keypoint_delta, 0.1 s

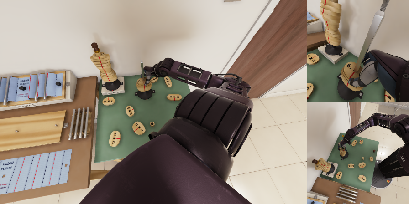R -55 550 450, -39 91 -17, -39 0 92, 28, tips 12 11 104, 12 66 105, 6 37 52, -9 36 47, -18 35 43. Base. Head -49 61. Camera 681, 0 87 49, 100 0 0

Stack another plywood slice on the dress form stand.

R500500500501500496498500504t500496500i500504500m500500500r500500500l500500500 B500500500 E501500
